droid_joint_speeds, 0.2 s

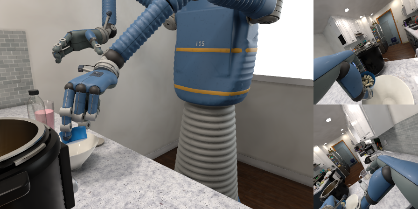R joints 141 38 4 127 -25 45 45, 718 -278 1274, 51 73 -46, 82 -57 2, 154, tips 26 -17 196, 37 167 199, 7 168 200, -22 168 194. L joints 101 -14 22 59 72 56 -46, 943 81 1055, 38 14 -91, -72 -58 -39, 44, tips 26 -25 198, 26 -118 200, 11 -72 101, -19 -69 90. Torso joints 475. Camera 1221 673 1306, -70 -66 -27, -68 73 0

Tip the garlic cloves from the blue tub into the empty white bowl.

[-0.01, 0.00, 0.00, 0.00, 0.00, 0.00, 0.00, 0.00, 0.000, 0.000, 0.000, 0.000, 0.000, 0.000, 0.000, 0.000, 0.000, 0.000, 0.000, 0.000, -0.10, -0.01, 0.11, -0.10, -0.26, 0.21, -0.31, 0.81, 0.000, 0.000, 0.000, 0.000, 0.000, 0.000, 0.000, 0.000, 0.000, 0.000, 0.000, 0.000, 0.003]
